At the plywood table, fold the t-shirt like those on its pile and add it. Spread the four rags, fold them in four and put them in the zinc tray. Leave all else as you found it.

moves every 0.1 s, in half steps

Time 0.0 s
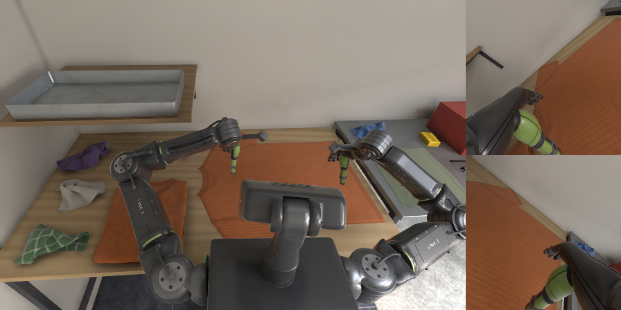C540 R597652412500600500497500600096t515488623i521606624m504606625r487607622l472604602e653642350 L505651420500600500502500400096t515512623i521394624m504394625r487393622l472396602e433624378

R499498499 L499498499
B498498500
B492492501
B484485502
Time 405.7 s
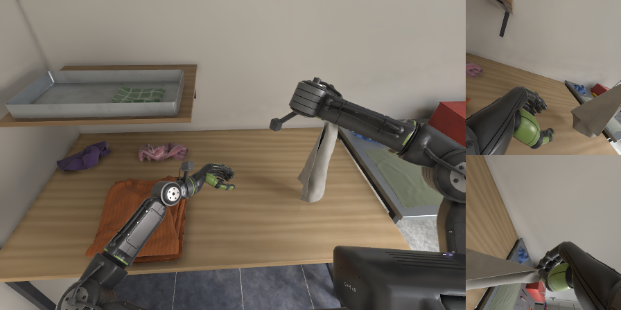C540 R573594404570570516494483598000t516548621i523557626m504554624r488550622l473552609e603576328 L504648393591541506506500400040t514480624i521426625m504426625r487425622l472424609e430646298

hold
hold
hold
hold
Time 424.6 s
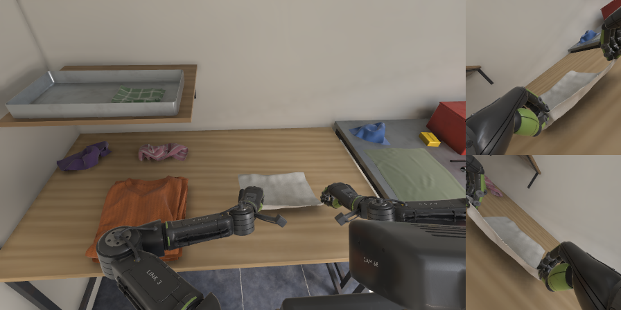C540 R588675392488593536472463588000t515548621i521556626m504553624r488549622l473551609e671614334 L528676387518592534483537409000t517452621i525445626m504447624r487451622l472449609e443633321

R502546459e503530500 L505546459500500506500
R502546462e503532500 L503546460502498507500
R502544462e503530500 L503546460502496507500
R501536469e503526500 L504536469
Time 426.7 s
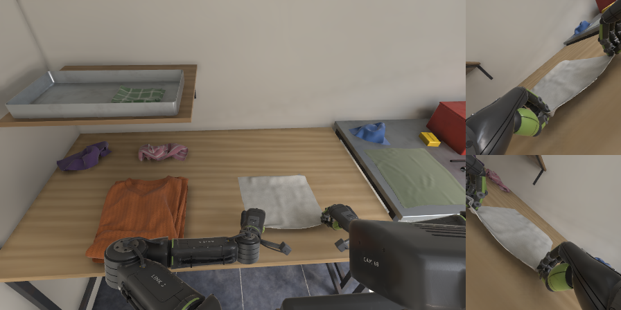C540 R589688381489593535472463589000t515548621i521556626m504553624r488549622l473551609e672623334 L528689376512593535483537409000t517452621i525445626m504447624r487451622l472449609e444642320

R503498473494500498500 L503498473493500502500
R501498466493500496500 L502498467490500502500
R501498463491500498500 L503498463490500502500
R502498464491500498500 L503498463492500500500
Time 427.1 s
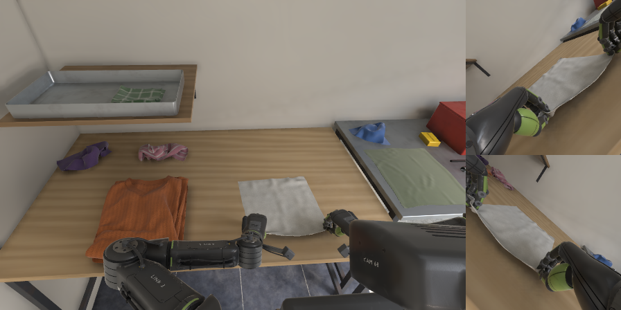C540 R589689374490595530471469591000t515548621i521556626m504553624r488549622l473551609e673623333 L529689369511595529483531406000t517452621i525445626m504447624r487451622l472449609e443642320

R503498463490500496500e501490499 L503498463492500500500e497502497
R502498464490500496500e500488500 L502498464490500502500e500494503
R500498470e500494500 L501498472492500503500e503494505
R500498479496500499500m501493497 L503498479e500494506
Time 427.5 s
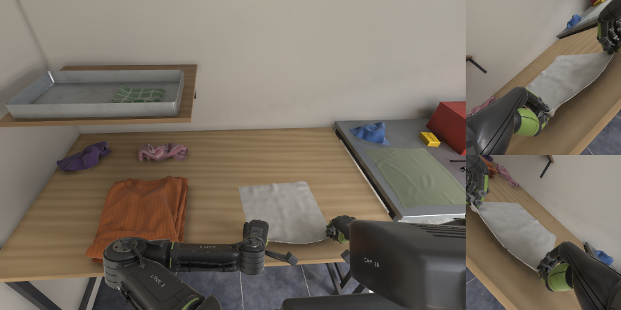C540 R589689367492597525471474592000t515548621i521556626m504553624r488549622l473551609e673622333 L529689362509597524483525405000t517452621i525445626m504447624r487451622l472449609e443641320

R501498487 L501500487497500500500e501500501
R500498494499500499500
hold
hold
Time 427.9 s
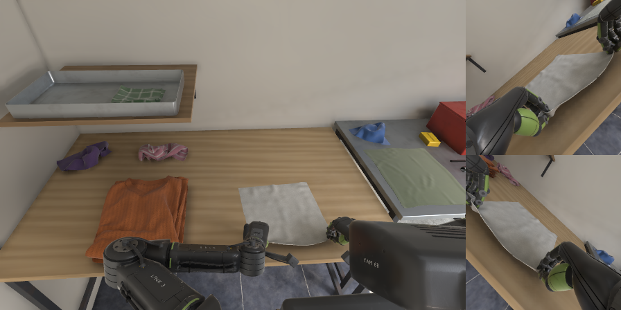C540 R589689366493597523471476592000t515548621i521556626m504554624r488549622l473551609e673621333 L529689361510597523483524405000t517452621i525445626m504447624r487451622l472449609e443641320

hold
R501498499
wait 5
R500498497 L500498497
R500498494497500500500t503515492i499486494m500495497r500502500l499502500 L500498494497500500500t501486493i495514494m500504498r500498500l500498500
R500496494496500499500t501502499i499495497m500500499r500506500l500505500 L501496493496500502500t499499499i496506497m500499500r500494500l500495500
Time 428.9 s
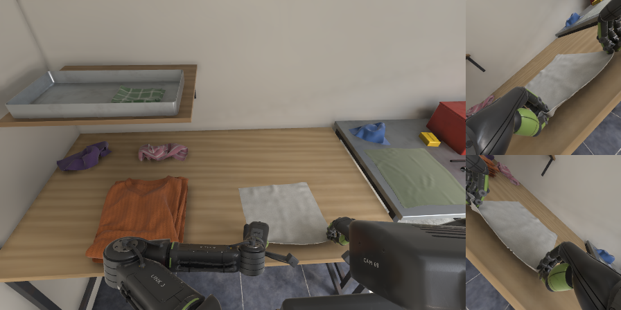C540 R590689366493597522471477593000t515548621i522556626m504554624r488550622l472552609e673621333 L529689361510597521483523404000t515452621i522444626m504447624r487450622l472448609e443641320

R500496494494500498500t500488503i499503500m500506501r500506499l500509500 L501496493494500500500t499513503i498496499m500494501r501493500l500491500
R500496492494500498500t500483503i499506500m500509501r500510500l500511500 L501496493493500502500t500518504i499493500m500491502r500489500l500489500
R501494493494500498500t501483503r500508500 L498496493493500502500t500517503m501492501
R502494494494500498500t500488501i500507500m500507500r500509500l500507500 L498494493493500502500t500512501i500493500m500493500r500492500l500493500
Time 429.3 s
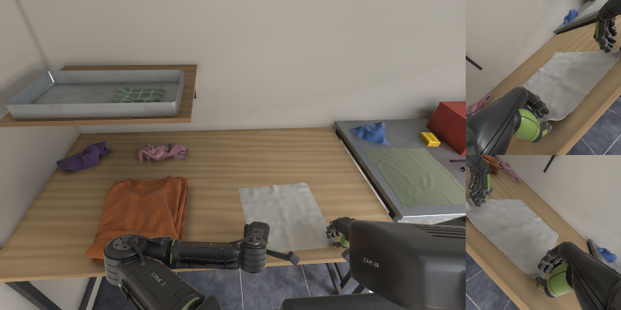C540 R590688365495598518470482594017t515530624i521562626m504563625r488561621l472564609e673620333 L529689359508598516482518403017t515469624i521438626m504437625r487439622l472436609e444640321

R501494496491500498500t500495500r500507500l500506500 L498492496493500502500t500505500m500496500r500494500l500495500
R503490497491500498500t500495500i500506500m500506500r500507500l500507500 L498488496493498502500t500505500i500494500m500494500r500493500l500493500
R505484497491502498500i500505500r500505500l500505500 L497484497492496503500t500504500i500495500m500495500r500494500l500494500
R505476497491504498500t500494500i500506500m500506500r500506500l500506500 L496478496492496503500t500506500i500494500m500494500r500494500l500494500
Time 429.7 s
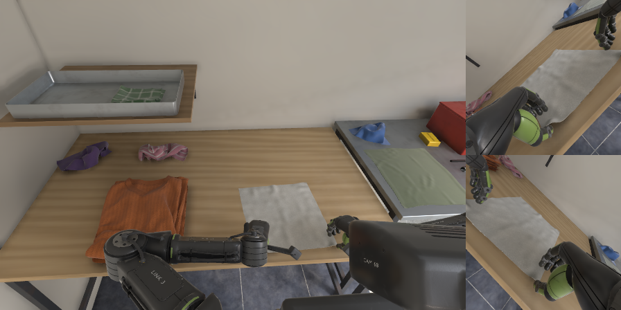C540 R591686364496599511471488595030t515525624i521569625m504569625r488569621l472571609e673617332 L529687359506599511484512402030t515476624i521431625m504430625r487430622l472428609e444638322

R504468501493506496500 L494468500492494503500i500495500m500496500r500495500l500495500
R502456518494508498500t500495500i500505500m500505500r500505500l500505500e494462500 L494456519495494503500t500505500i500495500m500495500r500495500l500495500
R499448537497508500500t500495500i500504500m500504500r500505500l500505500e493458499 L495446539498494506500t500505500i500495500m500495500r500495500l500495500
R497446551499508499500i500504500m500504500 L496446553499492504500
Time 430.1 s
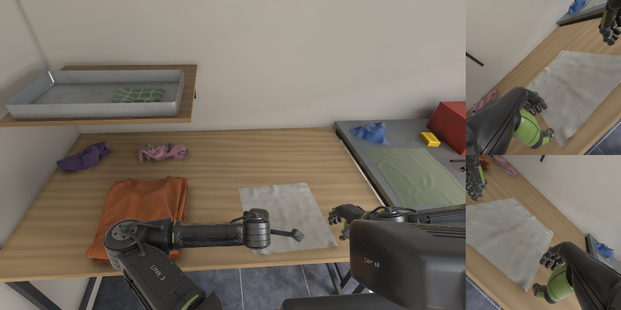C540 R591676369497600508476492597042t515518624i521575625m504575625r488576621l472578609e672609332 L527677364503600508488508401043t515482624i521424625m504424625r487424622l472422610e446632325

R498454560499508499500t500497500i500503500m500503500r500503500l500503500 L495452560499492504500t500503500i500497500m500497500r500497500l500497500
R495468565499506499500 L492466563500492503500i500499500m500499500e512474516
R494482570t500498500m500501500 L491480561499488501500t500502500i500499500m500499500
R488492567499502499500i500501500r500501500 L488492556499486501500
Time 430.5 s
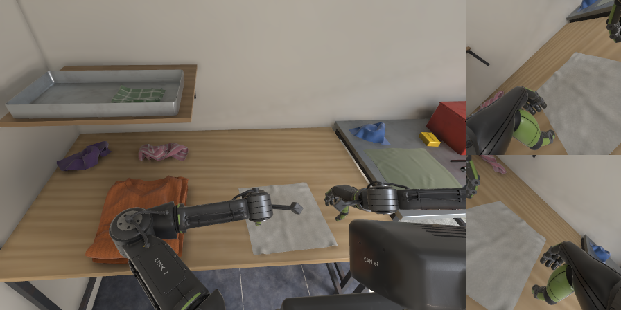C540 R590671384499600506480494598047t515516624i521577625m504578625r488578621l472580610e668605335 L526671378500600506496506400047t515484624i521422625m504422625r487422622l472420610e449627329

R482498562497502500500e468492527 L486496552499486501500
R478500561e459492531 L486498546497484500500
R475500558499502499500m500501500l500501500 L486498543499484499500r500499500
R477500547 L488498535500488500500
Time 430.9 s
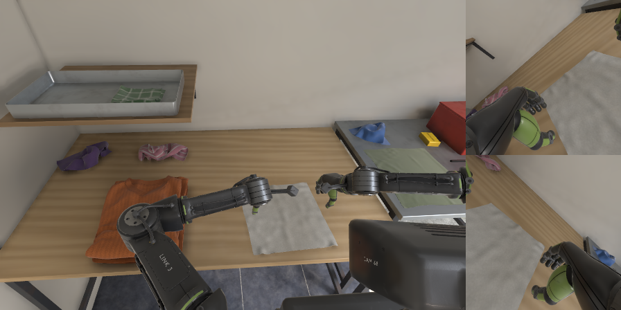C540 R585671397499600504481496598048t515516624i521578625m504578625r487578621l472581610e660604341 L523671388500600504507504400048t515485624i521422625m504422625r487421622l472420610e452626332

R484500534 L491498522500490500500
R492500515 L495498509
L499498501
L500498497500500500500
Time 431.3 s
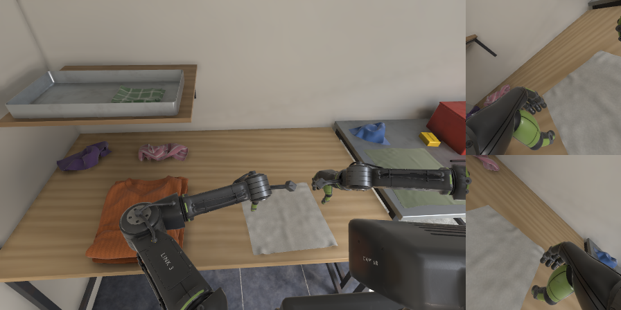C540 R584671400499600504481496598048t515516624i521578625m504579625r487578621l472581610e657604344 L522671390500600504510504401048t515485624i521422625m504422625r487421622l472420610e453627333

R501498499500500500500
R500498500
hold
R500500497 L501500499
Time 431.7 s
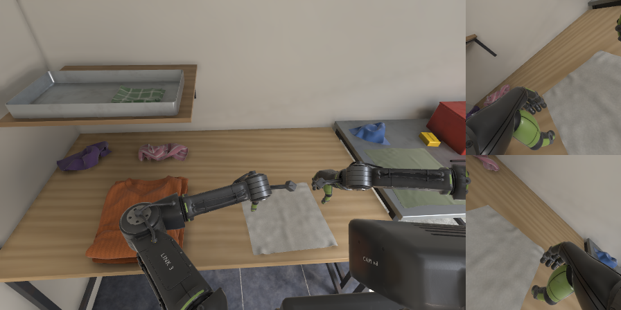C540 R584671401499600504481496598048t515516624i521578625m504579625r487578621l472581610e657604344 L522671390500600504510504401048t515485624i521422625m504422625r487421622l472420610e453627333

R500512494 L503512497
R501526493500502500500 L504528498
R501542490497502500500 L505544497497500500500
R499554489497502500500 L508556497e507522504
